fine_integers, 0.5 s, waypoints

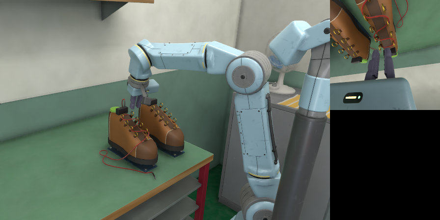R 520 116 225, 31 -6 -95, 16 99 -1, 13. Base. Camera -193 708 563, 64 -68 -36, -71 -70 5
52020,11557,22527,2170,28146,-515,1300,0,0,0

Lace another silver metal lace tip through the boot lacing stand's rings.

38912,14017,14882,5847,26921,-1235,1300,-2,-15,0
